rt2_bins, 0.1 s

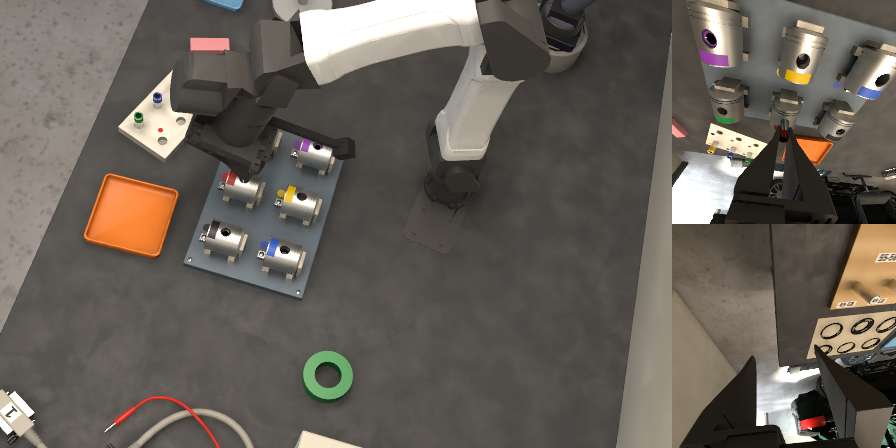R 352 -325 127, 37 19 -91, -30 95 8, 75. L 311 439 77, 24 5 -97, -13 99 2, 11. Camera 128 1020 1205, 4 -44 -89, -92 -37 14

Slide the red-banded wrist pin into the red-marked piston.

0 128 128 128 128 128 128 0 128 128 128 128 127 128 252
